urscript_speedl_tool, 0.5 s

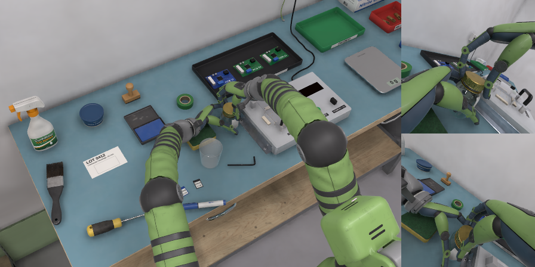R 134 1161 998, -6 99 8, -62 -10 78, 53, tips 14 7 147, 24 74 144, 6 75 144. L 147 1221 987, 89 46 3, -4 16 -99, 57, tips 15 -11 149, 23 -82 144, 6 -84 146. Camera 1248, 2 79 61, 100 -3 0

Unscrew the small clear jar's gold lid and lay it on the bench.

speedl(in_tool([-0.001, 0.001, -0.001, 0.00, 0.07, -0.71]), a=5) # right
rq_move(174) # right
set_thumb([0.001, -0.002, 0.001]) # right
set_index([0.000, 0.001, 0.002]) # right
set_middle([0.000, 0.000, 0.000]) # right
speedl(in_tool([0.000, 0.000, 0.000, 0.00, 0.00, 0.00]), a=5) # left
rq_move(163) # left
set_thumb([0.000, 0.000, 0.000]) # left
set_index([0.000, 0.000, 0.000]) # left
set_middle([0.000, 0.000, 0.000]) # left
